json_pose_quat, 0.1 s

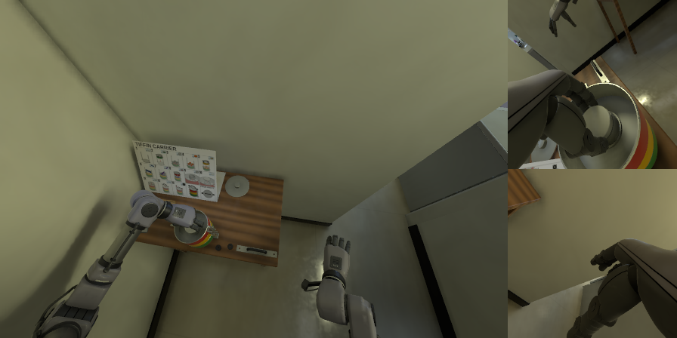R 362 -267 156, 25 -40 -88, 96 2 27, 96, tips 15 -12 123, 26 105 124, 5 106 125, -16 106 122, -40 102 103. L 349 311 153, 0 -1 -100, -4 100 -1, 48, tips 14 -15 124, 23 -77 125, 5 -78 125, -12 -42 56, -28 -40 51. Base. Head 12 58. Camera 228 14 886, 53 11 -84, 21 -98 0
{"right": {"position": [0.362, -0.267, 0.156], "rotation": [0.241, 0.699, 0.671, -0.049], "gripper": 0.096, "thumb": [0.015, -0.012, 0.123], "index": [0.026, 0.105, 0.124], "middle": [0.005, 0.106, 0.125], "ring": [-0.016, 0.106, 0.122], "little": [-0.040, 0.102, 0.103]}, "left": {"position": [0.349, 0.311, 0.153], "rotation": [0.000, 0.022, -1.000, 0.006], "gripper": 0.048, "thumb": [0.014, -0.015, 0.124], "index": [0.023, -0.077, 0.125], "middle": [0.005, -0.078, 0.125], "ring": [-0.012, -0.042, 0.056], "little": [-0.028, -0.040, 0.051]}, "base": [0.000, 0.000, 0.000], "head": [0.206, 1.004]}

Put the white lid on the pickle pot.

{"left": {"position": [0.349, 0.311, 0.150], "rotation": [-0.001, 0.022, -1.000, 0.005], "gripper": 0.033, "thumb": [0.016, -0.037, 0.120], "index": [0.022, -0.065, 0.123], "middle": [0.005, -0.066, 0.122], "ring": [-0.012, -0.042, 0.057], "little": [-0.027, -0.040, 0.051]}}
